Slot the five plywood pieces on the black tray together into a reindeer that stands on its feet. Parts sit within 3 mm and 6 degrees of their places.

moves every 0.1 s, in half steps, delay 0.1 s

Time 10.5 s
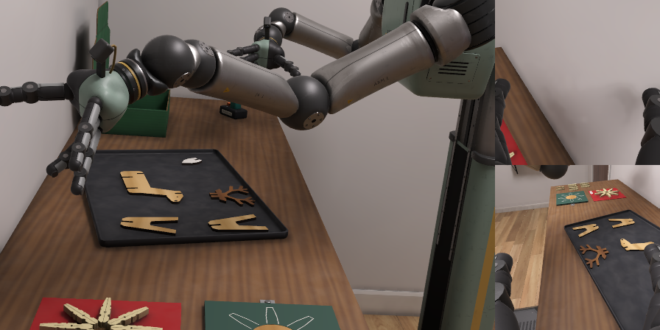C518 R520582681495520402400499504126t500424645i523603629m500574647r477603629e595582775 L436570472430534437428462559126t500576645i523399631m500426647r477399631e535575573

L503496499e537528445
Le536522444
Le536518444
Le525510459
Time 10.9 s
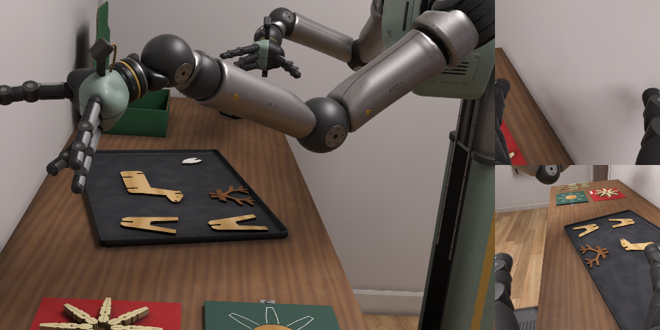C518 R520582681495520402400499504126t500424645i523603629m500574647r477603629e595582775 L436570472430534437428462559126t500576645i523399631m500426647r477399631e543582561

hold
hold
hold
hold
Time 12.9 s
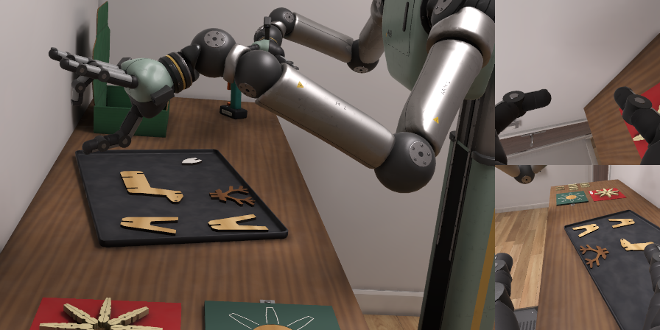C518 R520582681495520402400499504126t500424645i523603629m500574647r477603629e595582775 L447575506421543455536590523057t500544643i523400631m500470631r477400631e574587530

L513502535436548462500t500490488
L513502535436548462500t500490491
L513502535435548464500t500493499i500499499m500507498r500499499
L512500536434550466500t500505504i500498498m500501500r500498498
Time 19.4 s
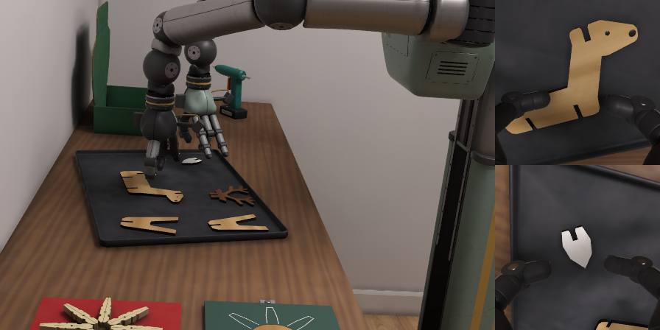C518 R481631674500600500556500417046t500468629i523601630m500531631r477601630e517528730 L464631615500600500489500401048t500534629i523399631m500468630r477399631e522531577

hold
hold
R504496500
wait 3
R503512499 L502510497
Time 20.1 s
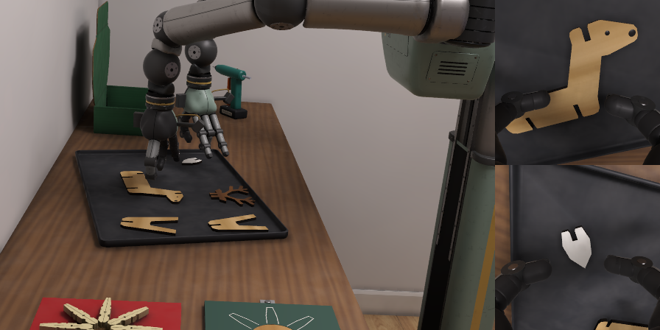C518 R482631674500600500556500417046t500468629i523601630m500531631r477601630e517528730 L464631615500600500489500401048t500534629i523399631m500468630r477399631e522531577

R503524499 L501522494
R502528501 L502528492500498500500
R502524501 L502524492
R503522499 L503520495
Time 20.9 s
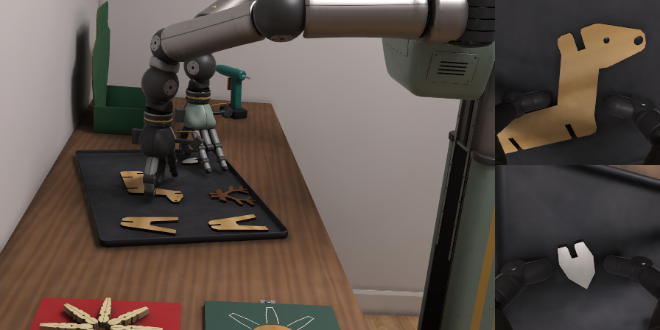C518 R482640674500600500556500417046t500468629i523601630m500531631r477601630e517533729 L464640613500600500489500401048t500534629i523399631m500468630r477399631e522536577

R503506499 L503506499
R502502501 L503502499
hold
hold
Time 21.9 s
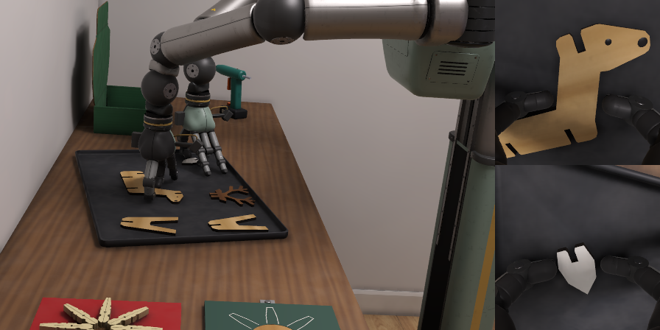C518 R482642674500600500556500417037t500473629i523601630m500528631r477601630e517534729 L464641613500600500489500401042t500531629i523399631m500472630r477399631e522537578

Rm500495500
Rt500502500m500495500 Lm500504500
Rt500503500m500495500 Lt500502500m500505500
Rt500499499i500501499m500498499r500501499 Lt500501499i500499499m500502499r500499499
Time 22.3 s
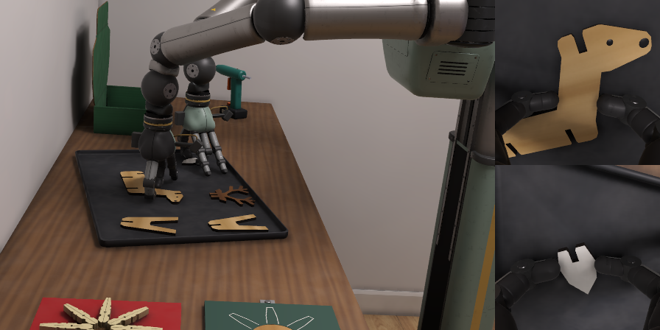C518 R482642674500600500556500417029t500475629i523601630m500522631r477601630e517534729 L464641613500600500490500401033t500526629i523400631m500476630r477400631e522537578

R503500499t500500499i500498501m500498498r500498501 Lt500500499i500501501m500502499r500501501
Rt500502499i500497503m500496498r500497503 L503500499t500497499i500502502m500502499r500502502
Ri500497502r500497503 Lt500497500i500503502r500503502
Ri500498502m500497500
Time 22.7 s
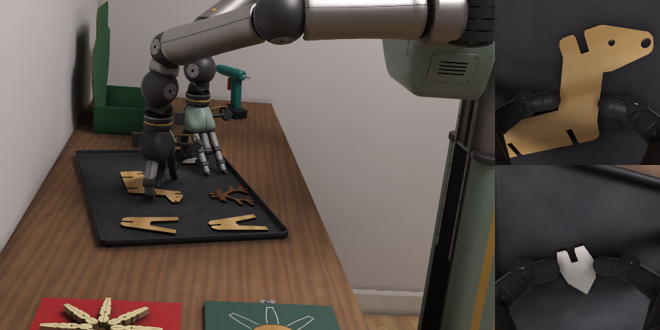C518 R482642674500600500556499417028t500475629i523599633m500521630r477599632e517534729 L464641613500600500489500401032t500527628i523400632m500477630r477401632e522538578

Rr500497502 Li500503502m500503500r500503502
Ri500495504 Li500506504r500506504
R502498501t500503499i500498502m500495499r500499501 L503498499t500497499i500506505m500505498r500506505
R502494501i500499501 L504496497i500505504r500505504
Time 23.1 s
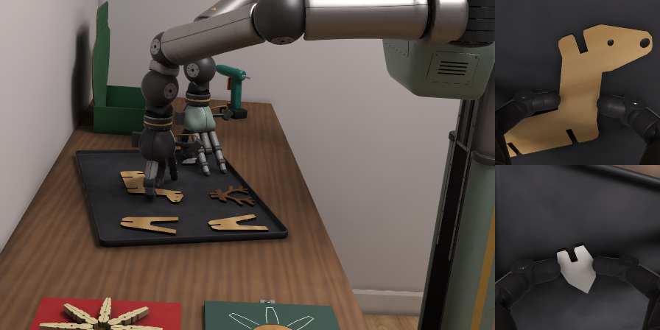C518 R482641674500600499556499417027t500476629i523597634m500521630r477596634e517534729 L464641613500600501489501401032t500527629i523403633m500477631r477403634e522538578

R502490501t500504498m500495498r500501499 L502494497t500496499m500506498
R503486499t500505498m500494497 L502490497i500502501m500505499r500502501
R503480499m500493497 L503486499t500496499i500502501
R504472497499498502500t500506498i500499501m500492497r500501499 L504486500t500495498i500502501m500507497r500502501
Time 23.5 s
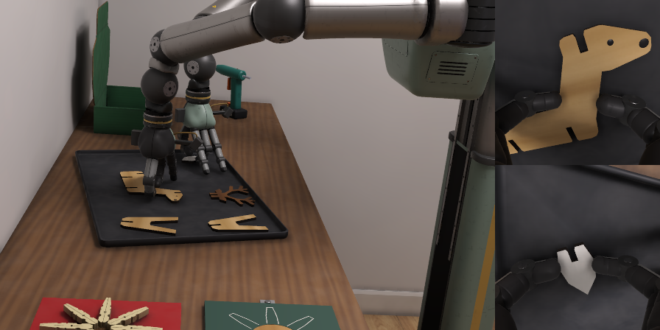C518 R482639674500600500556500417027t500476629i523597634m500520631r477594636e517533729 L464640612500600500490500401030t500526629i523406636m500478631r477406636e522537577

R503462495496494503500i500498501m500491496r500501499e501474503 L504484500t500494498i500502502m500508497r500502502e497500505
R505452491496486503500t500507497m500490495r500501499 L503480499500502500500i500503502m500509496r500503502e502488505
R507444483491476504500 L503476499503504499500t500493498i500504502m500510496r500504502e499486502
R511440476483464509500t500508496i500495503m500488494r500502499 L503472502505506498500t500493497i500503502m500511495r500502501e499488497
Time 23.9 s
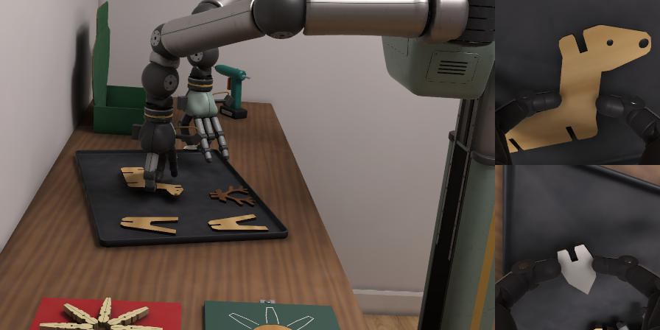C518 R482631673499600497563499422027t500476629i523594636m500521631r477591638e517528731 L464636613500600500488500401030t500526629i523409638m500478631r477409638e522535576

R513442468481452514500t500509496i500493504m500487494r500502499 L503470502509508496500t500492497i500503502m500512495r500503502e500490496
R513448464481446517500 L503470504512512495500t500492496i500503502m500513494r500503502
R511454463480444519500t500510496i500494504m500485493r500499500 L502472505516518493500t500491496i500504502m500514493r500505503
R511458460478442522500 L502474508520522493500i500504502m500515493r500504502
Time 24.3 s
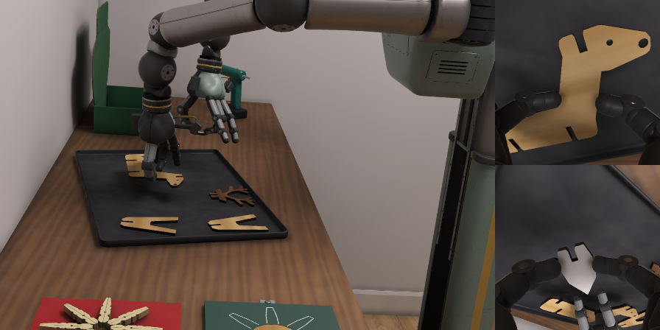C518 R484619665492598481586498450027t500476629i523588639m500521631r477592638e521522739 L465631614504600507481508402030t500525629i523413640m500478631r477412640e522531574

R511464463481444526500t500511495i500495503m500484492r500499500 L504476509524524493500t500490495i500504502m500516492r500504502
R511464463482444529500i500494503m500483491r500501499 L504478509527528492500
R510466462483446531500 L504480509529528493500t500489495i500504502m500517492r500504502
R507468463483448534500t500511494i500495502r500503498 L504480514530528496500i500504502m500518491r500504502
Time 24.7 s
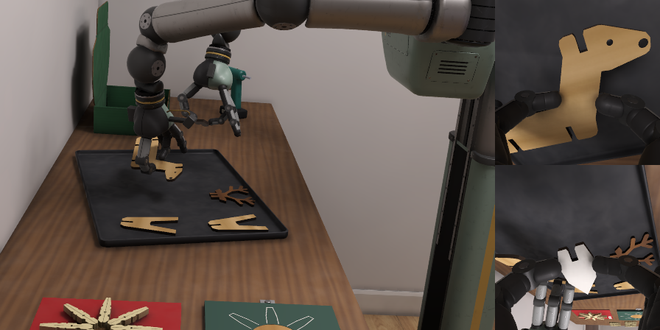C518 R486611657484591463599513489027t500476629i523582643m500521631r477586642e525520747 L465626616513596524464527411030t500525629i523417642m500478631r477417642e522530573

R507470463484448537500e516504525 L505482512529526498500
R507472463486448538500e513504521 L505482512529526498500i500503502r500503502
R503472465488452542500 L506482510526522498500
R500474468488456542500 L506482510525520500500
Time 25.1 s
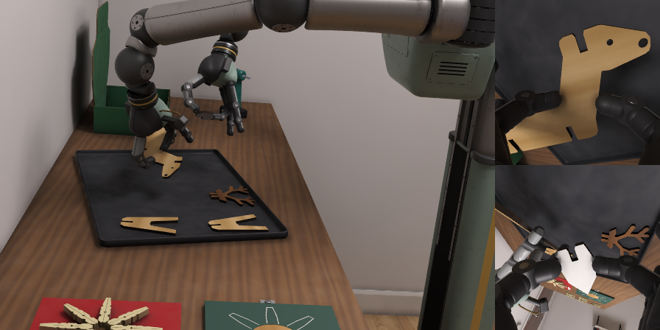C518 R486604648477581446589540523027t500476629i523579644m500521631r477586642e529521753 L465622619521589541448546428030t500525630i523420644m500478631r477420644e522531574

R500478470489460540500 L508486511523518499500
R495480476490464538500 L505486512521514500500
R490484481492470535500 L506486510516512500500
R485488490494478527500 L507486508513510501500
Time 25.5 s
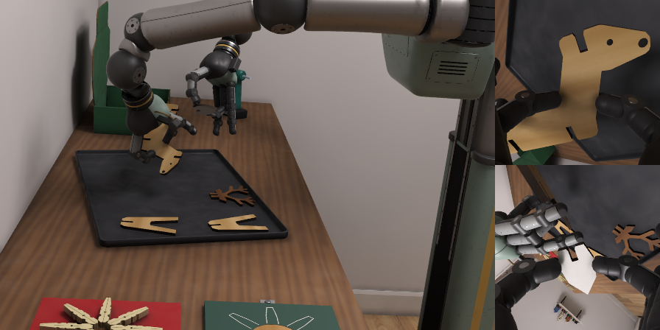C518 R485599643472569433564565541027t500476629i523579644m500521631r477586642e531524757 L465619622527581552440556443030t500525630i523421645m500478631r477421645e522532576

R483490493496484520500 L507486508511508501500
R486494497497490514500 L505488507508504502500
R491496500498494508500 L504490505504502500500
hold
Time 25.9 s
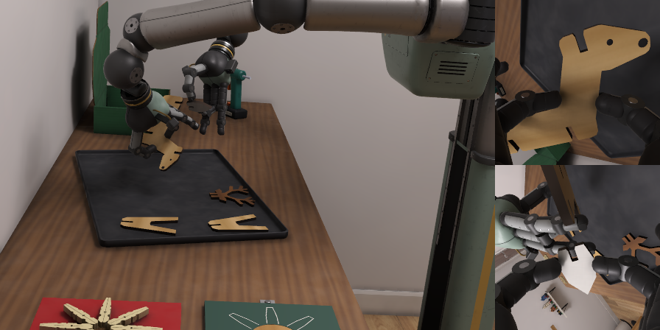C518 R481598641470563428549574545027t500476629i523579644m500521631r477586642e532526758 L466616624529578556437560450030t500525630i523421645m500478631r477421645e522532577

R501498498499500502500
hold
hold
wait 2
R504498497 L507498499
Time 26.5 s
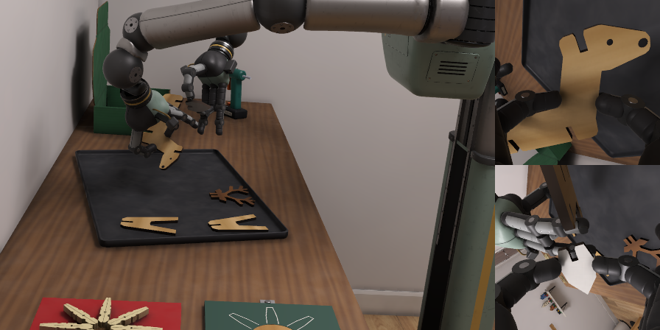C518 R481598641470562428548575545027t500476629i523579644m500521631r477586642e532527758 L466616624529577556437560450030t500525630i523421645m500478631r477421645e522532577

hold
L505498498
hold
hold
R499498506502502501500
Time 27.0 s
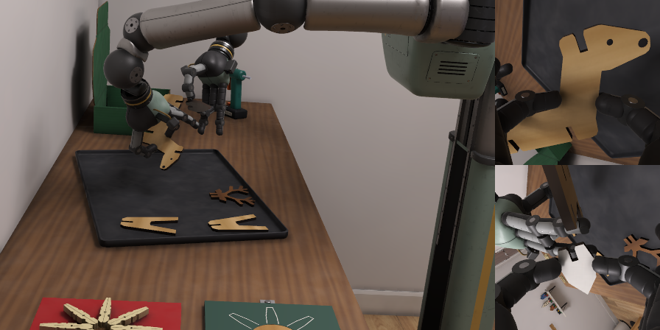C518 R481598641470562428548575545027t500476629i523579644m500521631r477586642e532527758 L466616624529577556437560450030t500525630i523421645m500478631r477421645e522532577

R497500514503506502500
R496500516503508502500e502492501
R496500516503508502500
R495498513503508504500
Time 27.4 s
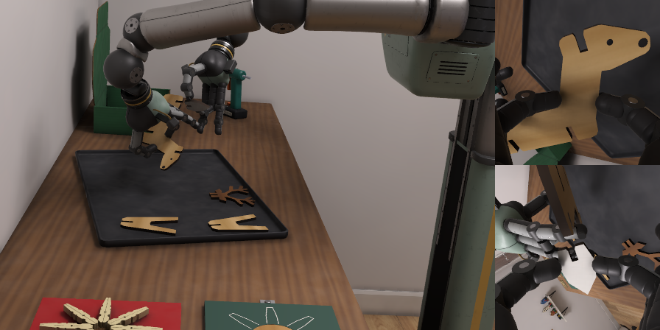C518 R480598643467563430549575545027t500476629i523579644m500521631r477586642e533526759 L466616624529577556437560450030t500525630i523421645m500478631r477421645e522532577

R497498510
hold
hold
hold
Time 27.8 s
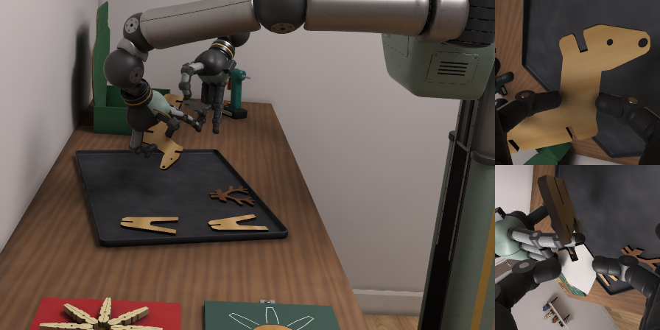C518 R479598646464564432550575544027t500476629i523579644m500521631r477587642e534525760 L466616624529577556437560450030t500525630i523421645m500478631r477421645e522532577

R500498500500502500500
R497498501
R494500503
R491500504
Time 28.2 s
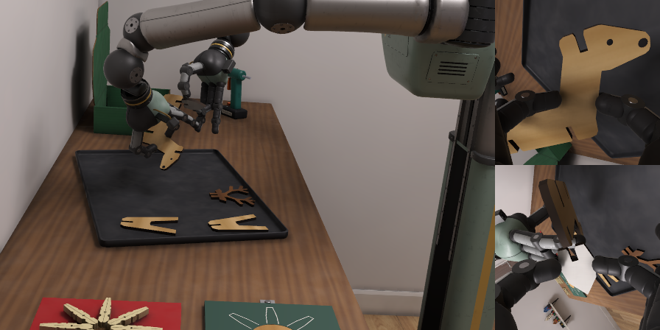C518 R478598646463564432550575543027t500476629i523579644m500521631r477587642e534525760 L466616624529577556437560450030t500525630i523421645m500478631r477421645e522532577

R488498505
R487498507
R487498507
R487498507
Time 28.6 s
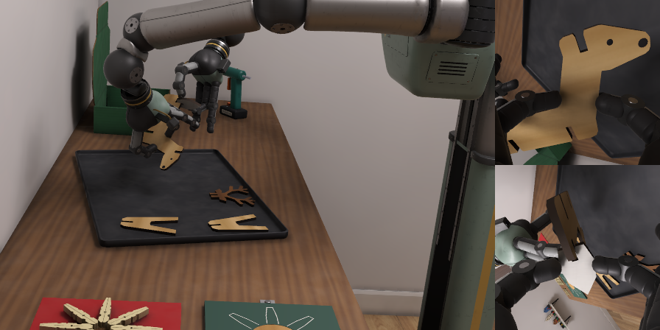C518 R475598648463564432550575543027t500476629i523579644m500521631r477587642e534526760 L466616624529577556437560450030t500525630i523421645m500478631r477421645e522532577

R488498505
R491500504
R492500502
R495498502
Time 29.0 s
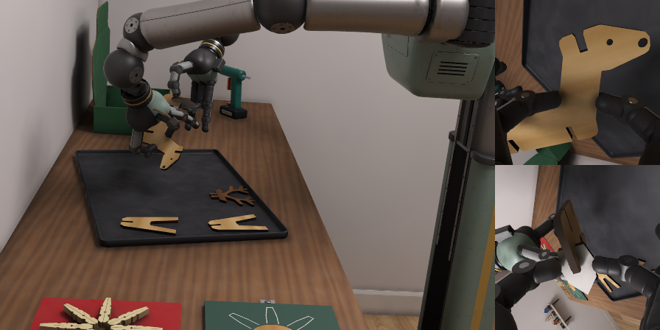C518 R472598649463564432550575543027t500476629i523579644m500521631r477587641e534526760 L466616624529577556437560450030t500525630i523421645m500478631r477421645e522532577

R497498501
hold
hold
hold
B500504500
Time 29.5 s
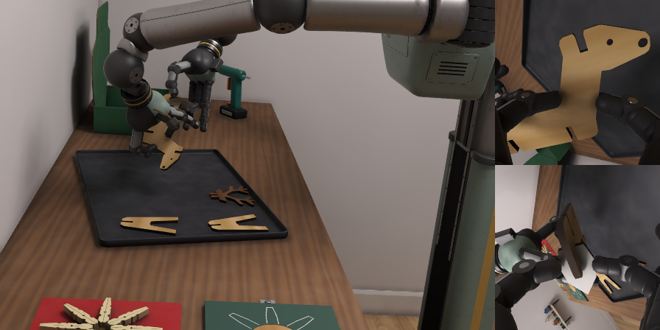C518 R471598649463564432550575543027t500476629i523579644m500521631r477587641e533526760 L466616624529577556437560450029t500526630i523421645m500478631r477421645e522532577

B500514500
B500528500
L505498491502500501500 B500541501
L504498489 B500552502
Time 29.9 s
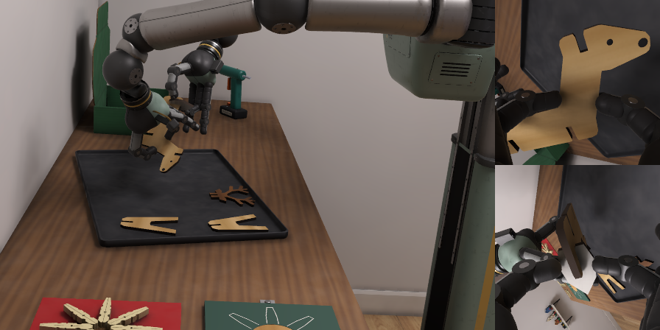C518 R472599643463563432550575543027t500476629i523579644m500521631r477587641e534526754 L466616617529578556437560450029t500526630i523421645m500478631r477421645e522532571

B500558501
B500560501
B500556501
B500550501
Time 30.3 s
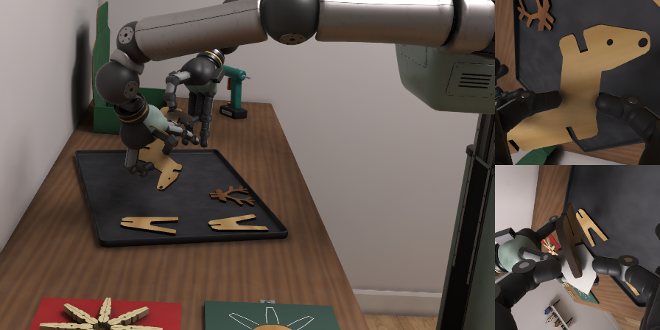C518 R474598615464564432550575544027t500476629i523579644m500521631r477587641e535526730 L468616590529577557437560450029t500526630i523421645m500478631r477421645e524532546

B500540500
B500527501
B500512501
hold
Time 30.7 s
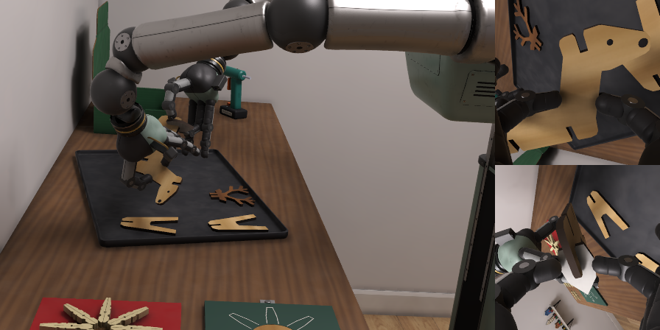C518 R475598599464564432550575544027t500476629i523579644m500521631r477587641e536526712 L469616574529577557437560450029t500526630i523421645m500478631r477421645e526532528

hold
hold
hold
hold
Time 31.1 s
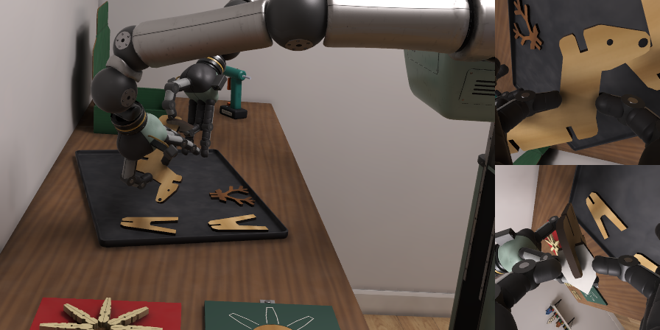C518 R475599601464563432550575543027t500476629i523579644m500521631r477587641e536526711 L469616576529577556437560450029t500526630i523421645m500478631r477421645e526532528

hold
hold
hold
Rt500510495i500499501m500485493r500501499
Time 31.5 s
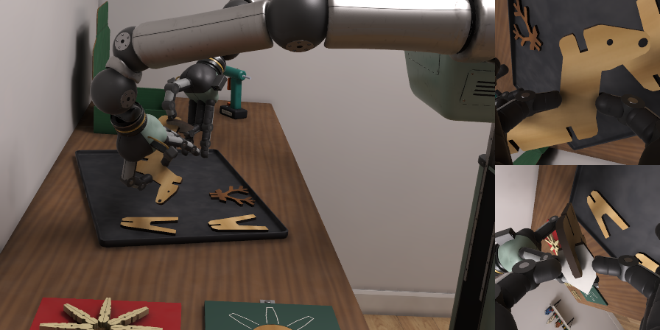C518 R475598600464564432550575544027t500476629i523579644m500521631r477587641e536526711 L469616575529577557437560450029t500526630i523421645m500478631r477421645e526532527

R503498499502502501500t500504498m500494498r500501500
Rt500499500i500500499m500500501
R504496498i500500499m500501500r500501499
R508490507t500498500
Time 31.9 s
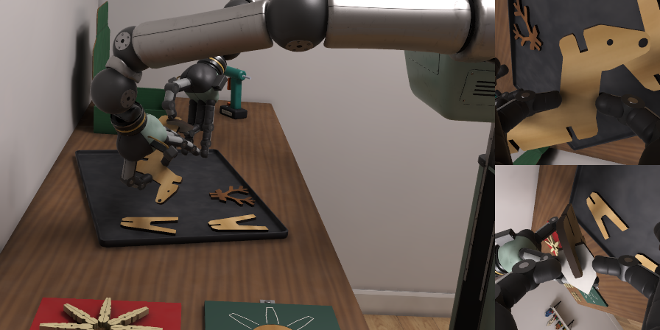C518 R475598600463564433550575544027t500476629i523578645m500521631r477587641e536526711 L469616575529577556437560450029t500526630i523421645m500478631r477421645e526532527

R512482516498498499500i500501500m500502499r500499501
R518470524498500495500t500496500i500512495m500505500r500507496
R524458530500506491500t500495500i500513493m500506500r500511492
R536448525501514482500t500496500i500516490r500507495
